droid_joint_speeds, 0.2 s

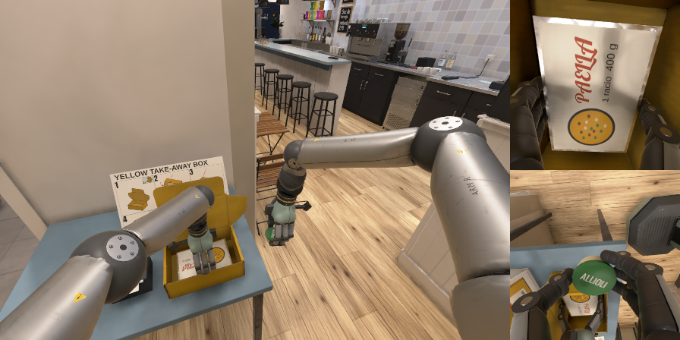R joints 105 44 -123 91 -59 17 -40, 569 -268 146, 0 17 -98, -100 3 0, 48, tips 0 -35 145, 23 16 146, 0 31 146, -23 26 146. L joints 82 -19 -133 27 -61 30 -35, 640 -32 39, 1 0 -100, 100 -2 1, 116, tips 0 65 147, 23 -69 147, 0 -69 147, -23 -68 147. Torso joints 787. Base. Camera 137 -33 733, 77 -29 -56, -35 -94 0

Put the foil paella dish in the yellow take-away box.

[0.01, 0.00, 0.00, 0.00, -0.01, 0.01, 0.00, 0.74, 0.000, 0.000, 0.000, 0.000, 0.000, 0.000, 0.000, 0.000, 0.000, 0.000, 0.000, 0.000, 0.01, 0.05, 0.03, 0.11, 0.03, -0.06, 0.05, 0.19, 0.000, 0.053, -0.009, 0.000, -0.018, -0.006, 0.000, -0.022, -0.007, 0.000, -0.042, -0.010, -0.004, 0.000, 0.000, 0.00]
